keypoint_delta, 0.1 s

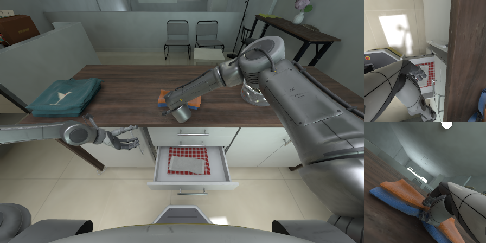R -20 498 605, 0 82 58, -1 -58 82, 8, tips 17 39 135, 25 63 137, 6 64 136, -12 57 131. L -237 504 357, 82 23 51, 20 -97 12, 89, tips 10 2 134, 25 -103 135, 6 -103 135, -12 -104 132. Base. Head 0 49. Camera 1379, 0 75 66, 100 0 0

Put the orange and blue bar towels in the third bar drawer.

R502500485497497505496506492t506543477i496473487m499485493r500494497 L500500500499505500501496501t500500500i500500500m500500500r500500500 B500500500 E500500
